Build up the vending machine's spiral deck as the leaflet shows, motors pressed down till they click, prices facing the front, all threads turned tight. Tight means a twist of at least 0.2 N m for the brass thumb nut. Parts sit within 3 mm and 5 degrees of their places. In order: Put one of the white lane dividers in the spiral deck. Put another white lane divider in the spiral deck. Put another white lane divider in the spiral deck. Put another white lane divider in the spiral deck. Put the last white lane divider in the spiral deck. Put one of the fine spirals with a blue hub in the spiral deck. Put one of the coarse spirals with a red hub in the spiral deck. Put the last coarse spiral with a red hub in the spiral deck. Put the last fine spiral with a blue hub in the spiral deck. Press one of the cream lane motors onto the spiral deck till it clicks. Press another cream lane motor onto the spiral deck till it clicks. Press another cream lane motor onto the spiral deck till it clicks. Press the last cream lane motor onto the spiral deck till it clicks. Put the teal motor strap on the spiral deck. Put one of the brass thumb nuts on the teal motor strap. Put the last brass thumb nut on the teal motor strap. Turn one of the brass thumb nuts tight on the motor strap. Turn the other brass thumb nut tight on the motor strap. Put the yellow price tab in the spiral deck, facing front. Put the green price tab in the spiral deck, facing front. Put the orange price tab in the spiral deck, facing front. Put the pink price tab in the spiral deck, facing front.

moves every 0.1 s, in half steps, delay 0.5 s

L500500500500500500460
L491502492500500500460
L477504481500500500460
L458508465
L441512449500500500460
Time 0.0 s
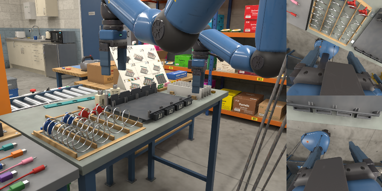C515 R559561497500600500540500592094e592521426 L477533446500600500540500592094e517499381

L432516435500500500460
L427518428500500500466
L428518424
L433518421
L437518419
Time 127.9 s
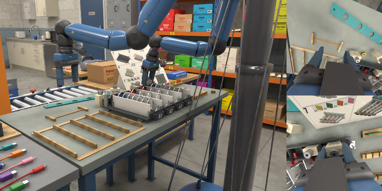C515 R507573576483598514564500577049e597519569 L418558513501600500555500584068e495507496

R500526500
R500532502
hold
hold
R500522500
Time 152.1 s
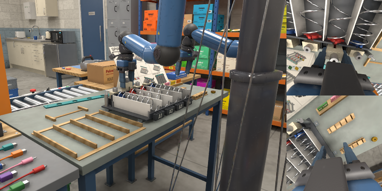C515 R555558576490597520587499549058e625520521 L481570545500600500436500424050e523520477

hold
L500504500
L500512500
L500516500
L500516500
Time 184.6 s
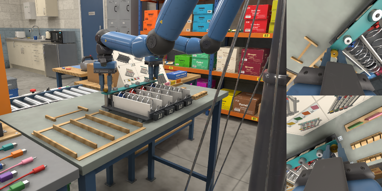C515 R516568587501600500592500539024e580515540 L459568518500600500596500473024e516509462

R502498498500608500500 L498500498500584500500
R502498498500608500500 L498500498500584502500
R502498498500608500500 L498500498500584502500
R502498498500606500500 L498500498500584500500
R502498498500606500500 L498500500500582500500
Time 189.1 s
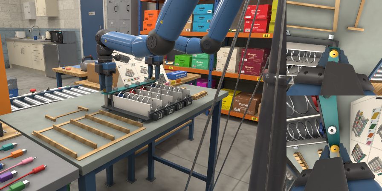C515 R517568587500600500409500542034e581515539 L459568518500600500415500553034e516509461

R500498498500436500500 L500500500500434500500
R500498500500476500500 L500500500
R500500500
hold
R500500500500502500466 L500500500500500500466
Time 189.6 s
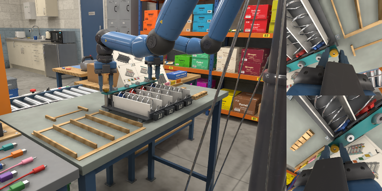C515 R517568587499600500417500444034e581515539 L459568518500600500410500456034e516509462

hold
hold
hold
hold
hold
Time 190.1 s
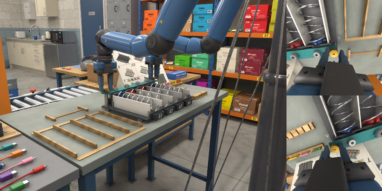C515 R517568587499600500423500436034e581515539 L459568518500600500415500447034e516508462

R502498500500508500500 L498498498500508502500
R502500500500546500500 L498498498500546502500
R502500500500588500500 L498498498500588502500
R502500500500608500500 L498498498500608502500
R502500500500612500500 L498498498500612500500
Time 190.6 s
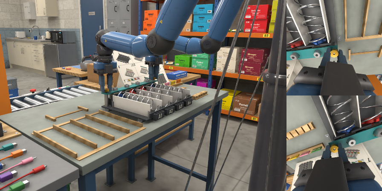C515 R516568587499600500423499436026e581515539 L459568518500600500415500447026e516508462

R502500500500612500500 L498498498500610502500
R502500500500612500500 L498498498500612502500
R502500500500612500500 L498498498500612500500
R502500500500612500500 L498498498500612500500
R502500500500612500500 L498498500500612502500
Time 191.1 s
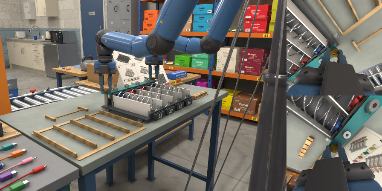C515 R516568587500600500400500506026e581515539 L459568518500600500402500519026e516509462

R502500500500612500500 L498498500500612502500
R502500500500612500500 L498498500500612500500
R502500498500612500500 L498498498500612500500
R502500498500612500500 L498498498500612500500
R502500498500612500500 L498498500500612500500
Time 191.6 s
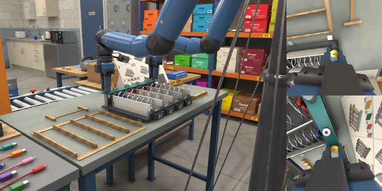C515 R516568587500600500455500589026e580515539 L459568518500600500467500594026e516509461

R502500498500612500500 L498498500500612500500
R502500498500612500500 L498498500500612500500
R502500498500612500500 L498498500500612500500
R502500498500612500500 L498498500500612500500
R502500498500612500500 L500498500500612500500
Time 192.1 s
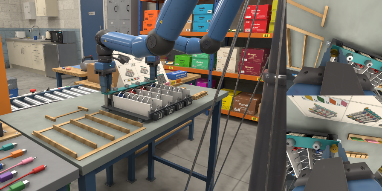C515 R516568587500600500555500584026e580515540 L459568518501600500565500576026e516509462

R502500498500612500500 L500500500500612500500
R502500498500612500500 L500500498500612500500
R502500498500612500500 L500500498500610500500
R502500498500610500500 L498500498500610500500
R502500498500610500500 L500500498500610500500
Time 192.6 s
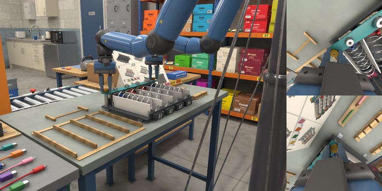C515 R516568587500600500600500495026e580515540 L459568518500600500598500482026e516509462

R502500498500612500500 L500500498500610500500
R502500498500612500500 L500500498500612500500
R502500498500612500500 L500500498500610500500
R502500500500604500500 L498500498500602500500
R502500500500564500500 L498500498500564500500
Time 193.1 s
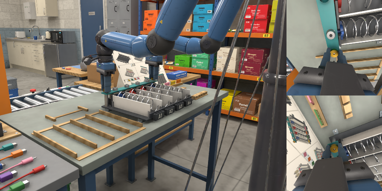C515 R516568587500600500546500411026e580515540 L459568518500600500533500406026e516509462

R502500500500522500500 L498500498500524500500
hold
hold
R502500500500500500510 L500500498500498500510
R502500500500500500508 L500500498500498500508
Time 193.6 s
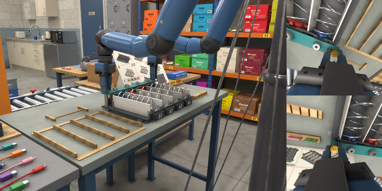C515 R516568587499600500459499409026e581515540 L459568518500600500447500415026e516509462

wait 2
L500498500
hold
R500500498500492500500 L500498500500492500500
R500500498500454500500 L500500500500454500500
R500498500500412500500 L500500500500412500500
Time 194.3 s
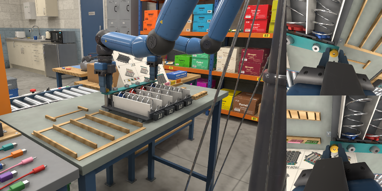C515 R516568587499600500457500410028e581515539 L459568518500600500445500416034e516509461

R500498500500394500500 L500500500500392500500
R500500500500390500500 L500500500500390500500
R500500500500390500500 L502498500500390500500
R500498500500390500500 L502498500500390500500
R500498498500390500500 L500500500500390500500
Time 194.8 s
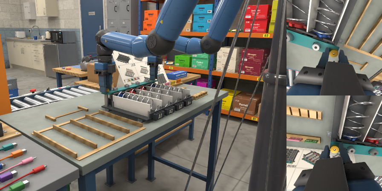C515 R517568587500600500480500402034e581515539 L459568518500600500467500406034e516509462

R500500500500390500500 L500500500500390500500
R500500500500390500500 L500500500500390500500
R500500500500390500500 L500500500500390500500
R500500500500388500500 L500498500500388500500
R500500500500388500500 L500498500500388500500
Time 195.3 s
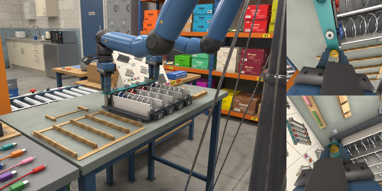C515 R517568587500600499574500433034e580515540 L459568518500600500565500424034e516509462

R500498500500390500500 L500500500500390500500
R502498498500390500500 L500500498500390500500
R502500498500390500500 L500498498502390500500
R500500500500390500500 L500500500502390500500
R500498500500390500500 L502500500500390500500
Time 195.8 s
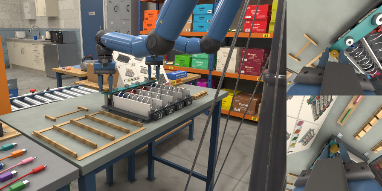C515 R517568587500600500595500531034e580515540 L459568518500600500598500518034e516509462

R500498500500390500500 L502500500500390500500
R500500500500390500500 L500498500500390500500
R500500500500390500500 L500500500500390500500
R500500500500388500500 L500500500500390500500
R500500500500390500500 L500500500502390500500
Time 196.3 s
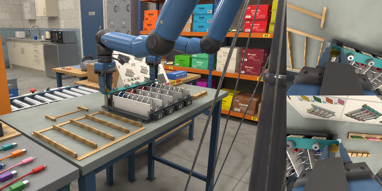C515 R517568587500600500521500598034e581515539 L459568518500600500534500594034e516509461

R500500500502390500500 L500498500502388500500
R500498500502390500500 L500498498500390500500
R500498498500390500500 L500498498500390500500
R500500500500390500500 L500500500500390500500
R500500500500390500500 L500500500500390500500
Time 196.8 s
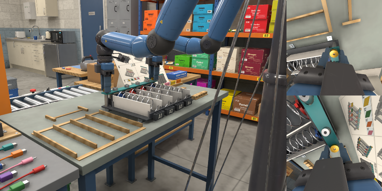C515 R517568587500600500426500568034e581515540 L459568518500600500436500577034e516509462

R500500500500396500500 L500500500500396500500
R500498500500436500500 L500500500500436500500
R502498500500478500500 L500500500500478500500
hold
R500500498
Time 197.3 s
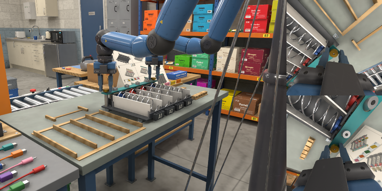C515 R517568587499600500404500471034e581515539 L459568518500600500401500484034e516509462

R500500498500500500466 L502498500500500500466
hold
hold
hold
hold
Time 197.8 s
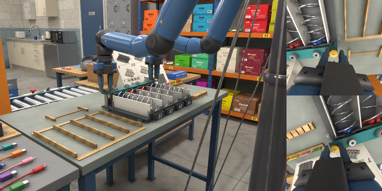C515 R517568587499600500423500436034e581515539 L459568518500600500415500447034e516508462

hold
R500500500500508500500 L498500498500508502500
R500500500500546500500 L498500498500546502500
R502500502500588500500 L498500498500588500500
R502500502500608500500 L498500500500608500500
R502500502500610500500 L498500498500612500500
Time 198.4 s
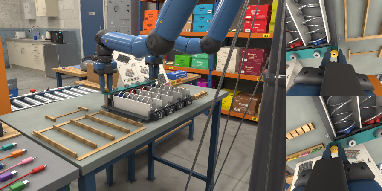C515 R517568587499600500423500436024e581515539 L459568518500600500415500447024e516509462

R502500502500612500500 L498500498500612500500
R502500502500612500500 L498500498500612500500
R504500501500612500500 L498500498500612500500
R504500501500612500500 L498500498500612500500
R504500501500612498500 L498500498500612500500
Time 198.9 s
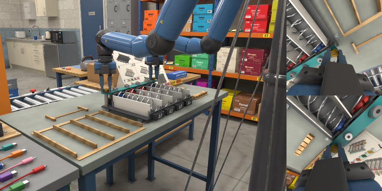C515 R516568587499600500400499496024e581515539 L459568518500600500400500509024e516509462

R504500501500612498500 L498500498500612502500
R504500501500612498500 L498500498500612502500
R504500501500612500500 L498500500500610500500
R504500499500612500500 L498500500500612500500
R504500499500612498500 L498500500500612500500
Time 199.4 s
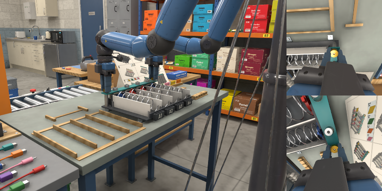C515 R516568587500600500446500584024e580515539 L459568518500600500458500591024e516509461

R504500499498610498500 L498500500500612500500
R504500499498610500500 L498500498500612500500
R505500497498612500500 L498500498500612500500
R505500497498612500500 L500500500500612500500
R503500496498612500500 L500500500500612500500
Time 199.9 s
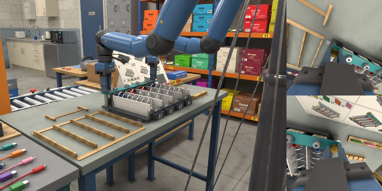C515 R516568587500600500546500589024e580515540 L459568518501600500557499582024e516509462

R503500496498612500500 L500500500500612500500
R503500496500610500500 L498500498500612500500
R503500496500610500500 L500500498500610500500
R500500498500612500500 L500500498500610500500
R500500498500612500500 L500500500500610500500
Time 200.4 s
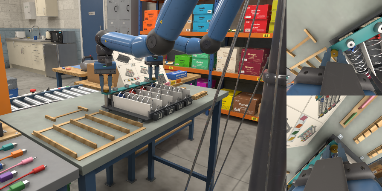C515 R516568587500600500600500505024e580515540 L459568518501600500600499492024e516509462

R500500498500610502500 L500500500500610500500
R500500498500610502500 L500500500500612500500
R500500498500612500500 L498500498500612500500
R500500500500604500500 L498500498500602500500
R500500500500564500500 L498500498500564500500
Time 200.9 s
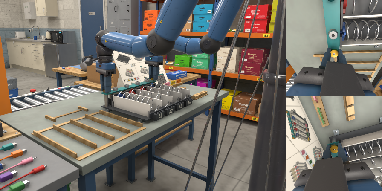C515 R517568587500600500554500416024e580515540 L459568518500600500543500410024e516509462

hold
hold
R500500500500500500500
R500500500500500500510 L498500498500500500510
hold
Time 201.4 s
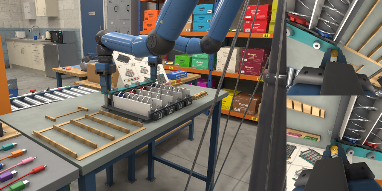C515 R517568587500600500461500408024e581515539 L459568518500600500449500414024e516509462

hold
hold
L500500500
hold
R500500500500492500500 L502500500500492500500
R502500500500454500500 L502500500500452500500
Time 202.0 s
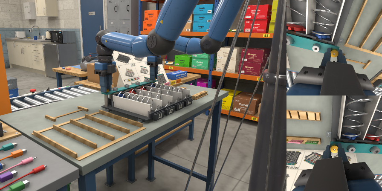C515 R517568587500600500457500410027e581515539 L459568518500600500445500417027e516509462

R502500500500412500500 L500500500500412500500
R500498498500394500500 L500498500500394500500
R500498498500390500500 L500498500500390500500
R500500500500390500500 L500500500500388500500
R500500500500390500500 L500500500500390500500
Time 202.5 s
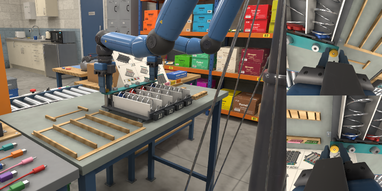C515 R516568587500600500464500407034e581515539 L459568518500600500451500413034e516509462

R500500500500390500500 L500500500500390500500
R500500500500390500500 L500498500500390500500
R500500500500390500500 L500498500500390500500
R500498500500390500500 L500500500500390500500
R500498500500390500500 L502500498500390500500
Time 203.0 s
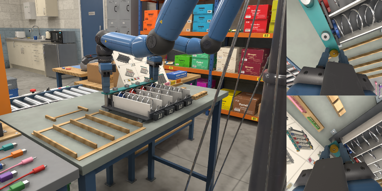C515 R517568587500600500559500419034e581515539 L459568518500600500548500412034e516508462

R500498500500390500500 L502500498500390500500
R502500498500390498500 L500500500500390500500
R502500500500388498500 L500500500500390500500
R500500500500388500500 L500498500500388500500
R500500500500390500500 L500498500500388500500
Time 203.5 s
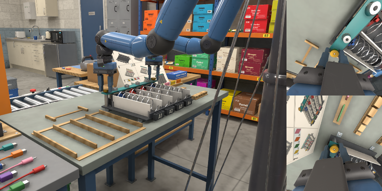C515 R517568587500600500600500510034e581515540 L459568518500600500600500497034e516509462

R500500500500390500500 L500500500502390500500
R500500500500390500500 L500500500502390500500
R500498500500390500500 L500500498500390500500
R500498498500390500500 L500498500500390500500
R500500500500390500500 L500498500500390500500
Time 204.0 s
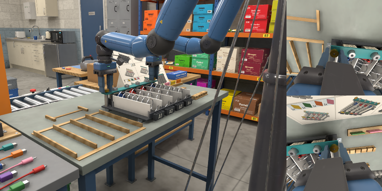C515 R517568587500600500541500591034e581515539 L459568518500600500553500585034e516509462

R500500500500390500500 L500500500500390500500
R500498500500390500500 L500500500500390500500
R500498500500390500500 L502500500500390500500
R500500500500388500500 L502500500500390500500
R500500498500388500500 L500500498500388500500
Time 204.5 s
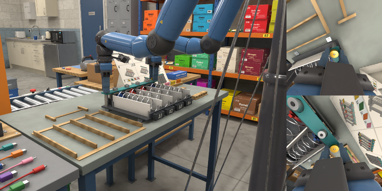C515 R517568587500600500442500582034e581515539 L459568518500600500453500589034e516509461

R500500498500390500500 L500498500500390500500
R500500500500398500500 L500498500500398500500
R500500500500436500500 L502498500500436500500
L502498500500476500500
L502498500
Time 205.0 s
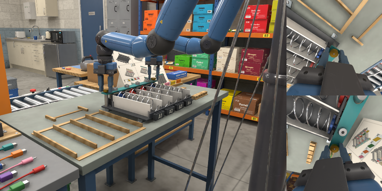C515 R517568587500600500400500490034e581515539 L459569518500600500400500504034e516509462

R500500500500500500500
hold
hold
R500498500500500500466 L500500500500500502466
hold
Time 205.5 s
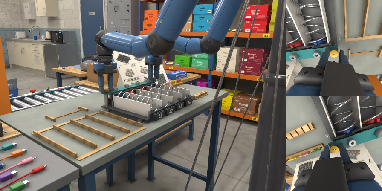C515 R516568587500600500423500436034e581515539 L459568518500600500416500446034e516509462

hold
hold
hold
hold
R500500500500508500500 L502498498500508498500
R500500500500546500500 L502498498500548498500
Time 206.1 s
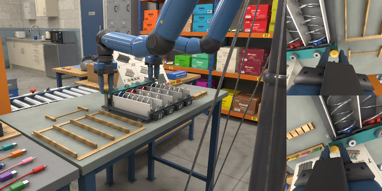C515 R516568587500600500423500436026e580515540 L459568518499600500415499447034e516509462

R500500500502588500500 L502498500500588500500
R500500500502606500500 L502498500500606500500
R500500500500610500500 L502498500500610500500
R500500500500610500500 L502498500500612500500
R500500500500610500500 L502498500500612500500
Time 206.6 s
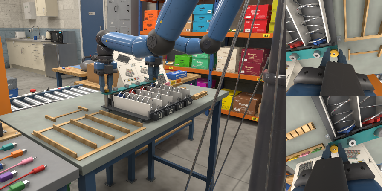C515 R516568587500600500419500442026e580515540 L459568518500600500412499453026e516509462

R500500500500612500500 L502498500498610500500
R500500500500612500500 L500498500498610500500
R500500500500610500500 L502500500500612500500
R500500500500610500500 L502500500500612500500
R500500500500610500500 L502500500500610500500
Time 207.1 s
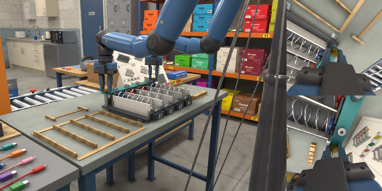C515 R516568587500600500407500537026e580515539 L459568518500600500413499549026e516509461

R500500500500610500500 L502500500498610500500
R500500500500612500500 L502500500498610500500
R500500500500612500500 L502500500498610500500
R500500498500610500500 L502500500498612500500
R500500498500610500500 L502500500500612500500
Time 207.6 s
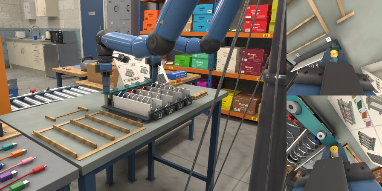C515 R516568587500600500485500599026e580515540 L459568518500600501499499600026e516509461

R500500498500610500500 L502500500500610500500
R500500498500610500500 L502500500500610500500
R500500500500610500500 L502500500500610500500
R500500500500610500500 L502500500500610500500
R500500500500612500500 L502500500500612500500
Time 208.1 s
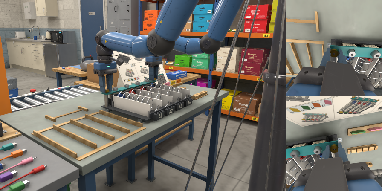C515 R516568587500600500578500563026e580515540 L459568518500600500586500551026e516509461

R500500500500612500500 L502500500500612500500
R500500500500610500500 L502500500500610500500
R500500500500610500500 L502500500500610500500
R500500500500610500500 L502500500500610500500
R500500500500610500500 L502500500500612500500
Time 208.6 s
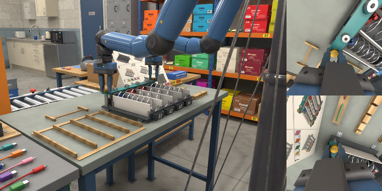C515 R516568587500600500593500464026e580515540 L459568518501600500588500452026e516509462

R500500500500612500500 L502500500500612500500
R500502500500604500500 L502500500500604500500
R500500500500564500500 L502500500500564500500
R500500500500522500500 L502500498500522500500
hold
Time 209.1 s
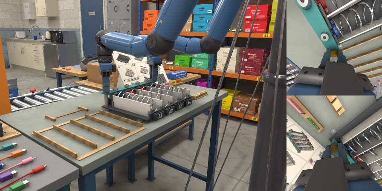C515 R516569587500600500516500401026e581515540 L459568518500600500503500400026e516508462

hold
R500500500500500500510 L502500500500500500510
R500500500500500500508 L502500500500500500508
hold
hold
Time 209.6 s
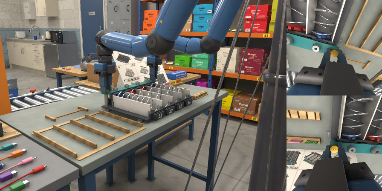C515 R516569587500600500457500410026e581515539 L459568518500600500445500416026e516509462

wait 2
R500500498500494500500 L500498498500492500500
R500500498500462500500 L500498498500456500500
R502500498500428500500 L500500500500416500500
R502500500500414500500 L500500500500400500500
R500500500500412500500 L500500500500398500500
